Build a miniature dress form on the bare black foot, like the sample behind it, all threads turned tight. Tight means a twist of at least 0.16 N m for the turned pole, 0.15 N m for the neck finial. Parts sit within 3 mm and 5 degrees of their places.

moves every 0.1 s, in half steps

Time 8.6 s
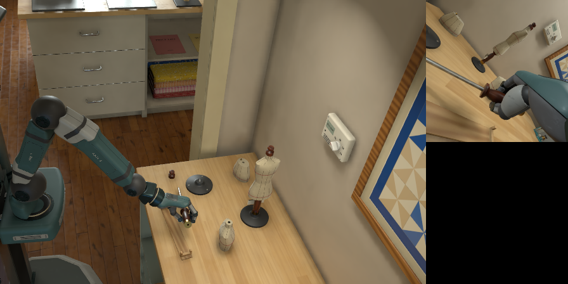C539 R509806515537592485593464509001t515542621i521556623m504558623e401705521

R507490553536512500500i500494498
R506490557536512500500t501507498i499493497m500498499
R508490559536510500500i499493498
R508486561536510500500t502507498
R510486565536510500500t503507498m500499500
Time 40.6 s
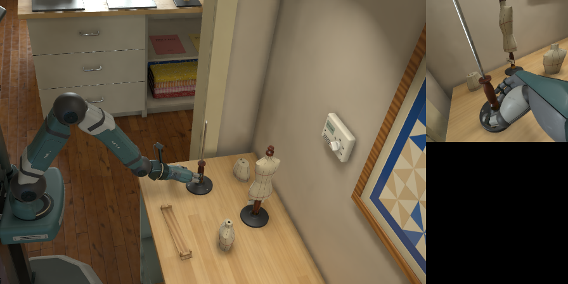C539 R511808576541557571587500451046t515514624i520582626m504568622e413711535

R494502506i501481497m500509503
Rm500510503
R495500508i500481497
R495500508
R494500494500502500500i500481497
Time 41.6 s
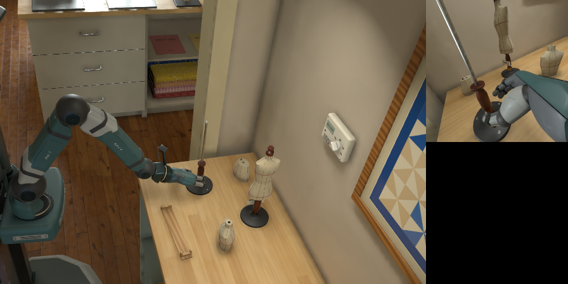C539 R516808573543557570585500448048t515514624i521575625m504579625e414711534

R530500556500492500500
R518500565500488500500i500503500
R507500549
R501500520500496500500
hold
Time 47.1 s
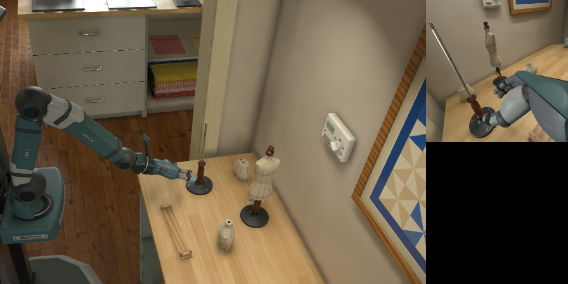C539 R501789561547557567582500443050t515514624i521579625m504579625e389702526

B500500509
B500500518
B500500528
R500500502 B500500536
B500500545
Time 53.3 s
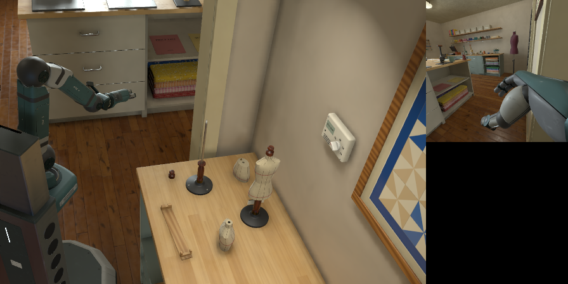C539 R429791667490567574593479531062t515508624i521585625m504585625e377701565

R590504440491516478500t500496500i500503500m500503500
R588506438489516478500m500503500
R588506438489516478500t500496500i500504500m500504500
R590506438489516478500
R590506438487516478500t500497500i500504500m500503500
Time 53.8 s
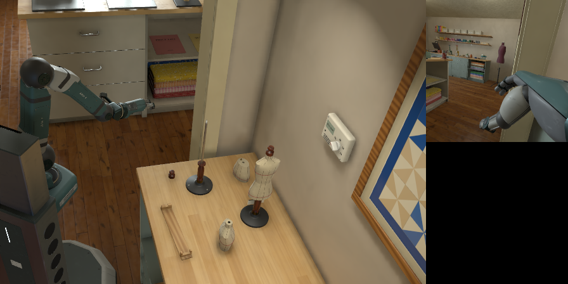C539 R453793651514573567590463522071t515504624i521590625m504590625e380701565

R590506438485514480500
R590504438485514480500t500497500i500503500m500504500
R590506438485514480500t500497500m500503500
R590506438485514480500t500496500i500503500m500504500
R588506438483514481500
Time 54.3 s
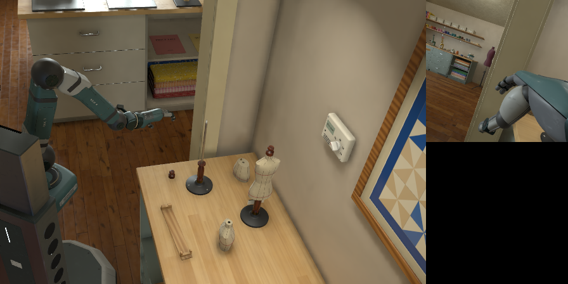C539 R477795634536577553584449517080t515499624i521594626m504595625e387702567

R590504438482514483500t500497500i500504500m500503500
R590506438482512483500
R588506438480512483500t500497500i500504500m500503500
R588506440480512483500i500502500m500503500
R590506440478510485500t500497500i500503500m500504500
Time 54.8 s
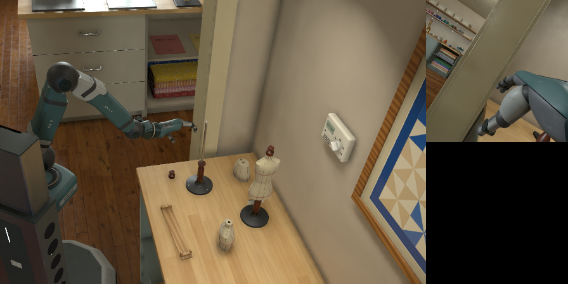C539 R501796618552578534578440518089t515495624i521599626m504599626e399706569

R589506444474508486500
R586506448469506487500t500497500i500502500m500502500
R577506459465502489500
R567506467463498491500m500502500
R558504478465496493500
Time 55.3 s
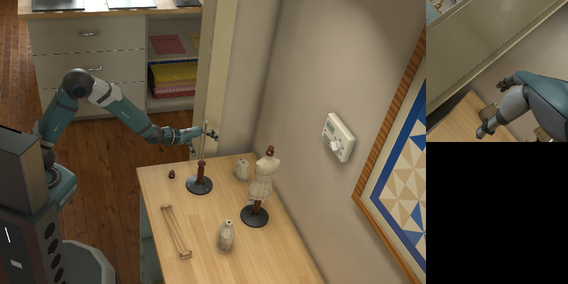C539 R523798606561579509572441536095t515492624i521602625m504602626e411711569

R551504485464494495500t500499500i500501500
R544504490464492497500
R539504496466490499500
R535504499466488499500
R528506502466488499500
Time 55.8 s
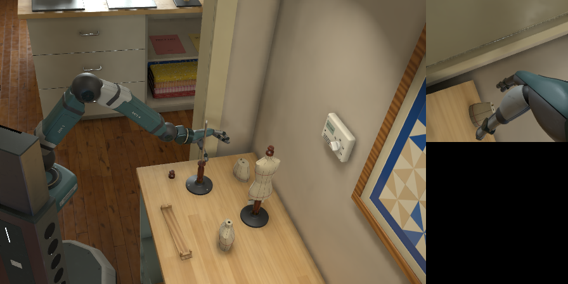C539 R534799604562577488566456560096t515491624i521602626m504603626e417715570

R525504506468486499500
R523504509467486501500
R523504509467484501500
R521504509467484501500
R521504509467484501500
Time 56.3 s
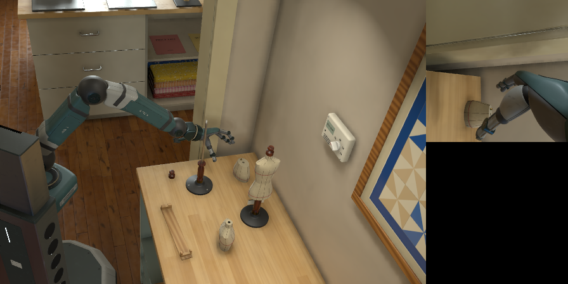C539 R541800605565571473556479580096t515491624i521602626m504603626e422718572

R521504509470484500500
R519504507474484500500
R515502506476486501500
R512502504482490501500
R510502503488492500500
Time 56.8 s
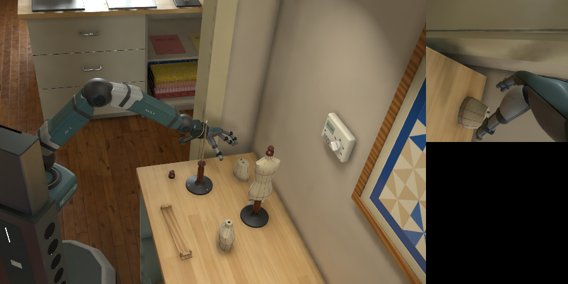C539 R545801607568565466546498589096t515491624i521602626m504603626e425721574

hold
R500500500498498500500
hold
R500500500
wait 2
R516516490500502500500
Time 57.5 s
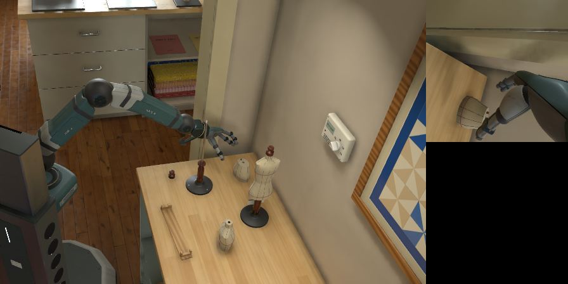C539 R546801607569564466545500589096t515491624i521602626m504603626e426722574

R533534481500504500500t500503501i500498500m500498500
R544544476500506500500t500506501i500499500m500499500
R546546474500506500500m500496500
R544542476500506500500i500502499m500496500
R540538475500506500500t500502500m500496500
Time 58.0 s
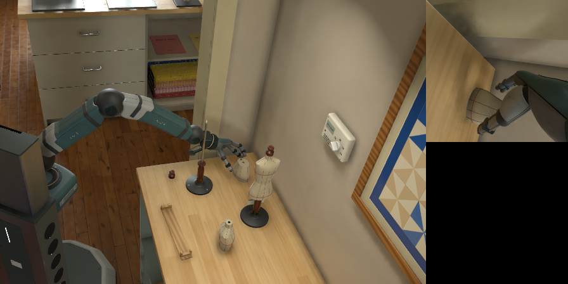C539 R557812600566565462549500587086t515497625i521596627m504599625e436732574

R529530480m500496500
R520522489500502498500t500501499
R511510494i500504498
Rt500501500i500506498
Rt500508501i500501500m500496500
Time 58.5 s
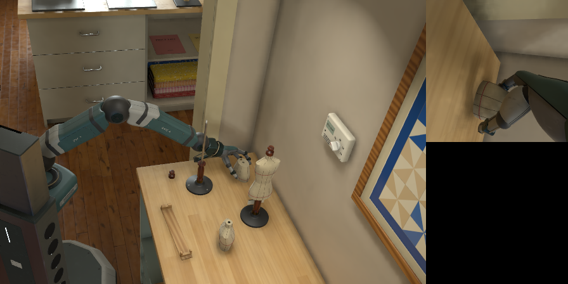C539 R562817597566564461551500586082t515499624i521595627m504595625e440737573

Rt500505500i500504498m500495500
Rm500495500
R500500500t500501499m500495500
Rt500503500m500495500
Rt500504500m500495500
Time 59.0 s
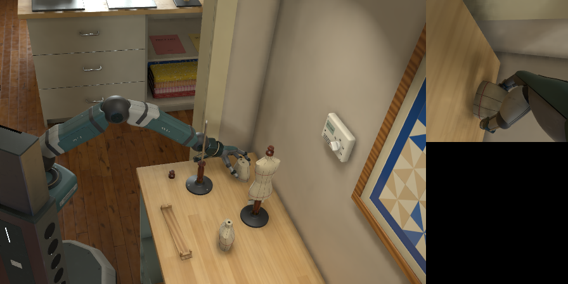C539 R562817597566564461551500586072t515505624i521595627m504588625e440737573

Rt500505500i500506498m500495500
Rt500504500i501508498m500495500
Rt500504500m500495500
Rt500504500m500495500
Rt500504500m500495500
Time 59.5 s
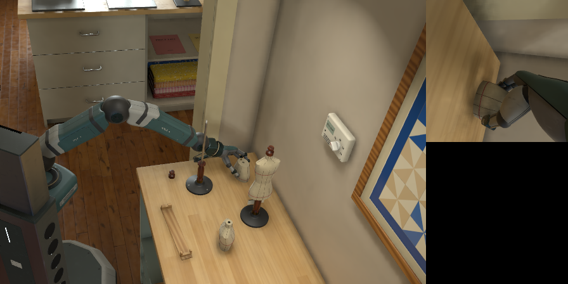C539 R562817597566564461551500586065t515511624i521603625m504580626e440737573

Rt500499500m500499500
Rt500507499i499495501m500497499
Rt501516498i499490502m500495498
Rt501521497i499487503m500493498
Rt501518498m500491498
Rt500517498i500492501m501486498
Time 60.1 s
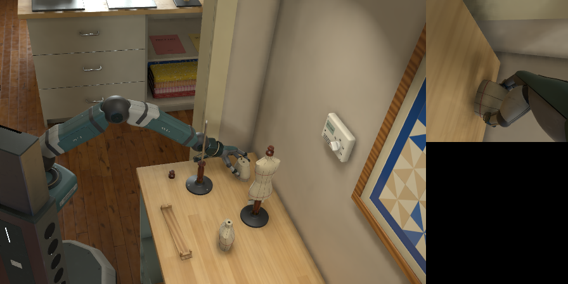C539 R562817597566564461551500586055t516516624i520592628m504582625e440737573

Rm501485497
Rt500518497
Ri500498500
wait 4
R502502500
hold
hold
hold
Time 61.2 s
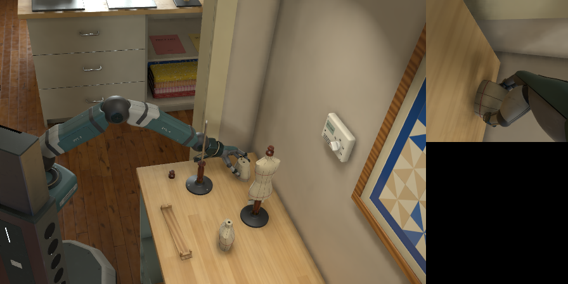C539 R562817597566564461551500586054t515516624i521589628m504581626e440737573

R498474502
R496444501
R485416504
R475406506
R462402509500498500500
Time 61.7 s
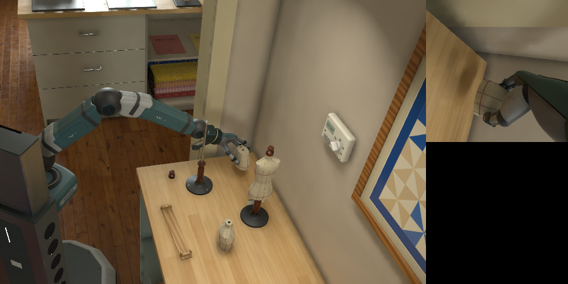C539 R558799598566564462550500586054t516516624i521589628m504581626e434729572

R452402509500496500500
R450402509
R455402506500498502500
R457400502500498502500
R460400498
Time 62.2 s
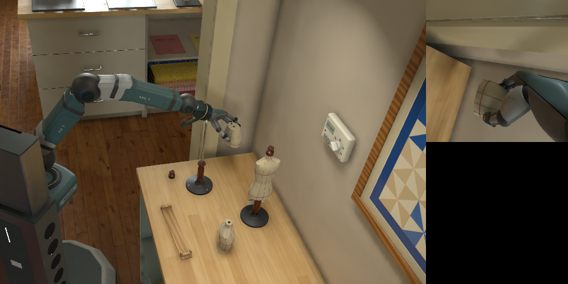C539 R545771600567564463548500588054t516516624i521589628m504581626e417715569

R464400495
R471402494500500500500
R475412492
R479424491
R480422487
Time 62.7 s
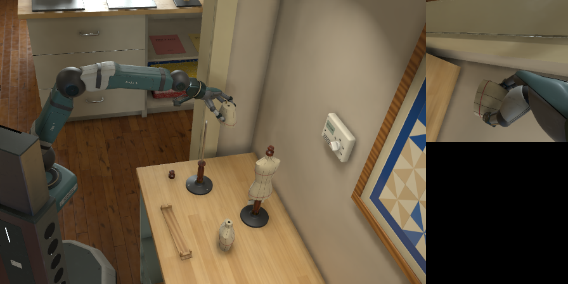C539 R538747598567564463548500588054t516516624i521589628m504581626e406708566

R474416482500502500500
R468410473
R459414462500504500500
R449436446500508500500
R445462433500510500500
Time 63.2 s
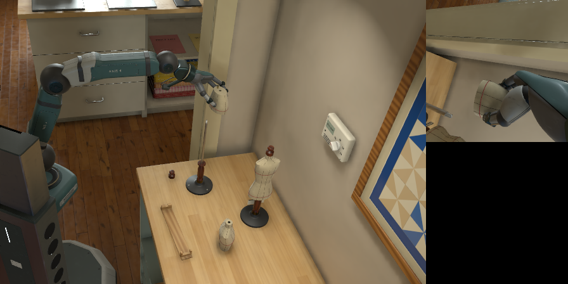C539 R526727588566564461552500586054t516516624i521589628m504581626e396704562

R449492434500510500500
R457514445500508500500
R475524464500506502500t499519497m500485497
R489526480
R497518492
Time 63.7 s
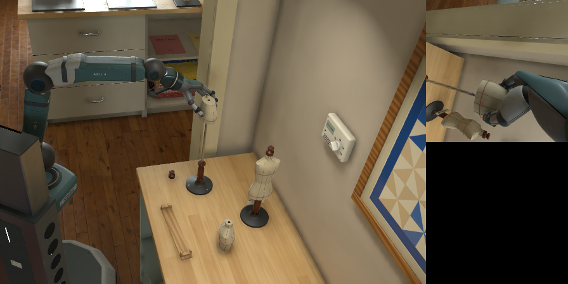C539 R518731577563564457556500583053t516516625i520589628m504581626e384701559

hold
R500500498500500500500
hold
hold
R500504502
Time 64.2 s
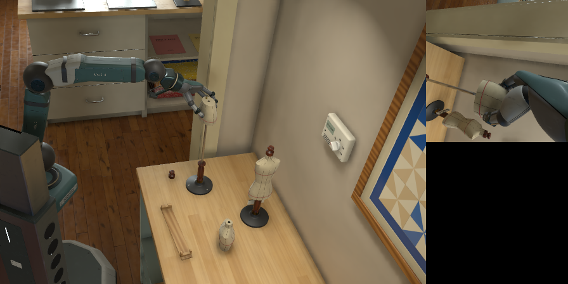C539 R518731577563564457556500583053t516517625i520589628m504581626e384701559

R500508502
R502510502
R502510502t498518496m501485497
R500510500
R500510500
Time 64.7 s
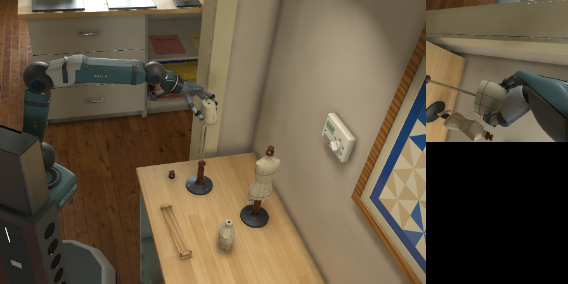C539 R518734577563564457556500583053t515516624i520589628m504581626e384701559

R500508500
R500510500
R500510500
R500508500
R500506500
